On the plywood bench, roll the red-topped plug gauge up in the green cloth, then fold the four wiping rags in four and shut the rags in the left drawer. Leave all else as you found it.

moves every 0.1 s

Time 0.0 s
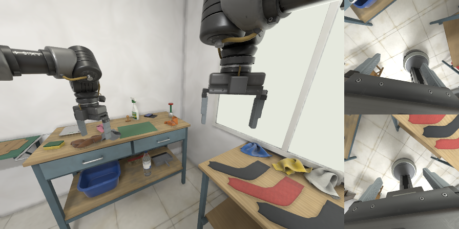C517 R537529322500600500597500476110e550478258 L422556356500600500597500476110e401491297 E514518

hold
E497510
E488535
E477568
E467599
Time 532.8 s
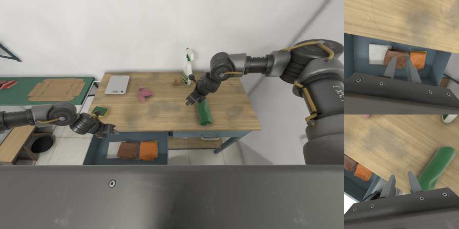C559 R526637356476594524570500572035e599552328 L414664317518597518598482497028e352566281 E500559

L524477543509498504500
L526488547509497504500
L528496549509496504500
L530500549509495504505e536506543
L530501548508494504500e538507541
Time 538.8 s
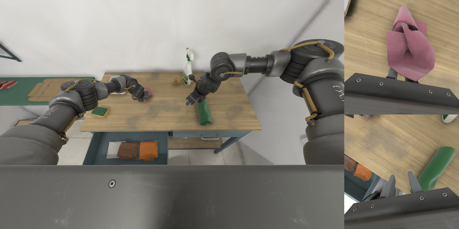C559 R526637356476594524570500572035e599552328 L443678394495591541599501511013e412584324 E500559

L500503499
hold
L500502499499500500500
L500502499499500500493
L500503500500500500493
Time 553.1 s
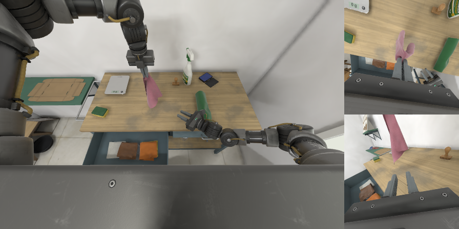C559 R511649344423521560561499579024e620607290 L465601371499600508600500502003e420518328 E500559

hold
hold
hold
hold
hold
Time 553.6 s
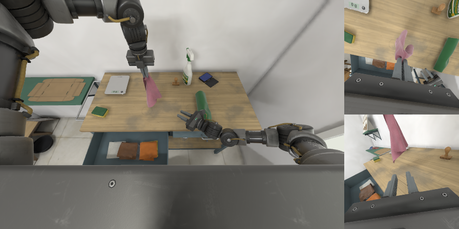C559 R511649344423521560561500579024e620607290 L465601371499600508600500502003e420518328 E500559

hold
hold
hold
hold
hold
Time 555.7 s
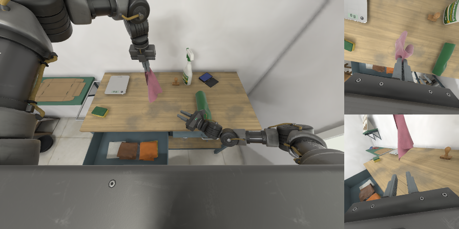C559 R511649344423521560561499579024e620607290 L466602385500600508600500499003e431521330 E500559

L503508528501503500500
L504509522501503500500
L504510514501503500500
L504512507
L503514502501502500500
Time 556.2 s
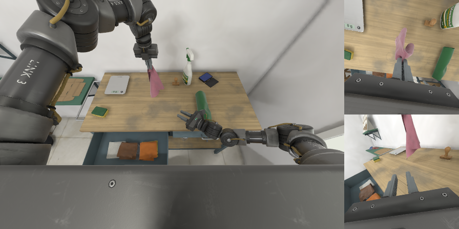C559 R511649344423521560561500579024e619607290 L468607394500600509600500494003e443528331 E500559

L503514497
L504512494
L504509487
L503507480499500500500
L502504475e478492499
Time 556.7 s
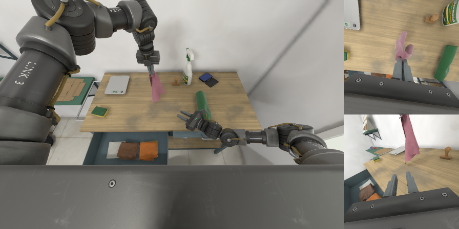C559 R511649344423521560561500579024e620607290 L470613391500600510600500493003e438530332 E500559

L502503474
L502503474
L502504475
L502506475498501500500
L502507475
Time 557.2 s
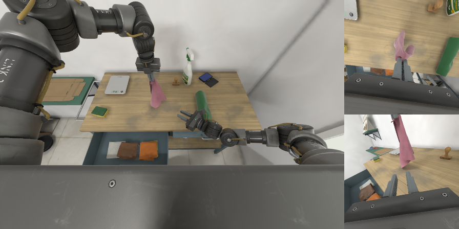C559 R511648344423521560561499579024e620607290 L471614379500600509600500493003e428528331 E500559

L502508476
L503509476
L503511477
L502512478499501500500e493504500
L502512480e495504500
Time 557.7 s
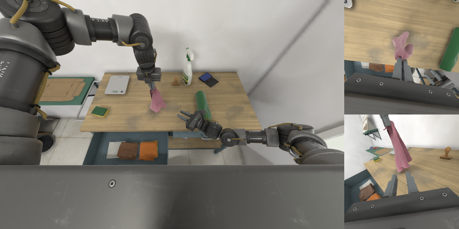C559 R511648344423521560561499579024e620607290 L472620366500600508600500492003e423530331 E500559

L502510483499501500500e496503500
L502509485
L501507489
L500505492499500500500
L500503495
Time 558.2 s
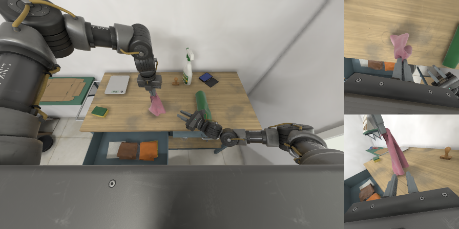C559 R511648344423521560561499579024e620607290 L473624359500600506600500491003e421532331 E500559

L500502497
hold
hold
hold
hold
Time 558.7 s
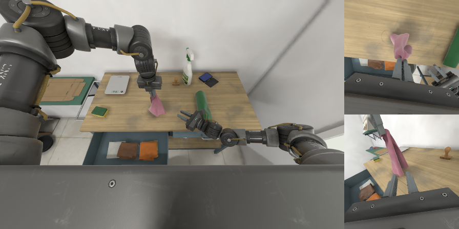C559 R511648344423521560561500579024e620607290 L473625358500600506600500491003e421532331 E500559

hold
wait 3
R499501502500498499500
R498503504499495498506
R496507509498491496500
R494511512497487495513
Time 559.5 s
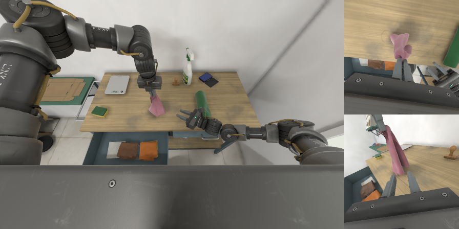C559 R510650346419525553554499584036e620604293 L473625358500600506600500491003e421532332 E500559

R492514515496484493500
R490516516496482492511e485477533
R488516517496483491500
R486516516496485492500
R485515513497489494500
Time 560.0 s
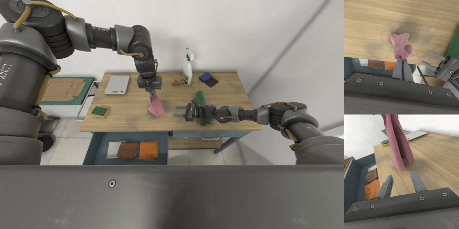C559 R504658354411538527529499596048e611595307 L473625358500600506600500491003e421532331 E500559

R483513511498493496500
R482511509499496498500
R481509507500497498500
R480509506500497498500
R478508505
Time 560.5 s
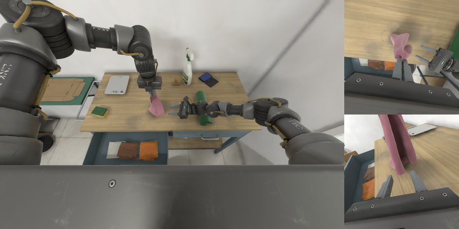C559 R495663358411541520522500598048e599597314 L473625358500600506600500491003e421532332 E500559

R478507504500499499500
R478506503500499499500
R480504502
R482503501
R487502500500500500500
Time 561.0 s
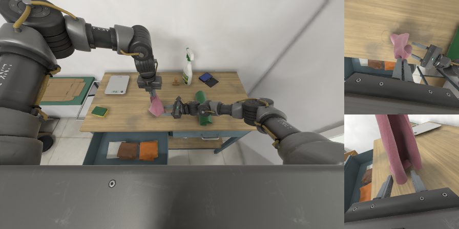C559 R484666359411542518520500598048e589599315 L473625358500600506600500491003e421532331 E500559

R492500500
R497500500
hold
hold
R500500500500500500484
hold
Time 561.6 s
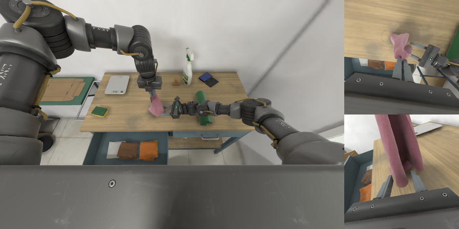C559 R483666359411542518520500598043e587600316 L473625358500600506600500491003e421532331 E500559

hold
hold
R500500500500500500486
hold
hold
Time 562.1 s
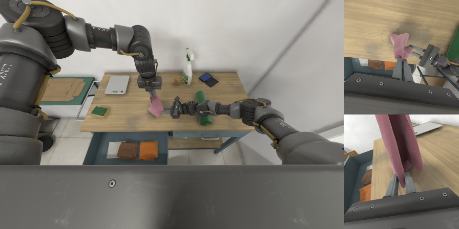C559 R483666360411542518520500598018e587600316 L473625358500600506600500491003e421532331 E500559

hold
R500499499500500500491
R500499499500500500491
R500500500500500500495
hold
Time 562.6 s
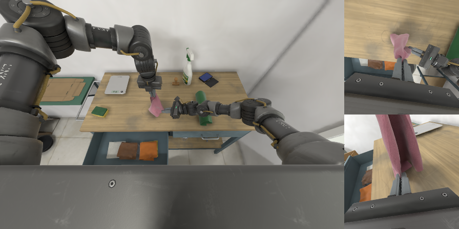C559 R483666359411542518520500598003e587600316 L473625358500600506600500491003e421532331 E500559

hold
hold
hold
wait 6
R501498500500500499500 L499498500501501500500
R502496501501499497500e501491506 L498497500501502500500
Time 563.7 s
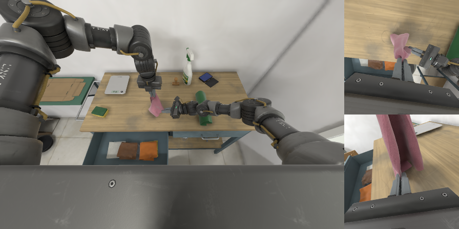C559 R483666359411543518520499598003e587600316 L473624358500600507600500491003e421532331 E500559

R504494502501499495500e503486509 L496496501501503499500
R505492503502499494500e504483510 L495495501501505499500
R507489504502499492500e506479510 L493493502501506499500
R509486505503498490500 L491492503502507499500
R510483507503498487500 L490492504502509499500
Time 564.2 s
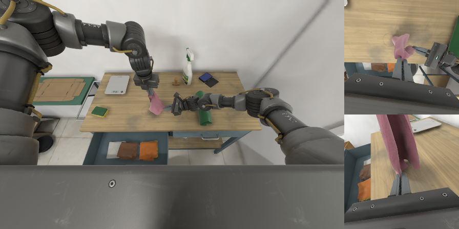C559 R486661362418553518517493598003e589591321 L469622359503600509598499481003e417530330 E500559

R510481508504498486500 L489492505502510499500
R510480510504498485500 L488493506502511498500
R511480511504498485500 L488494507503511498500
R510480512504498485500 L489495509503510498500
R510479512504498484500 L490496509503510499500
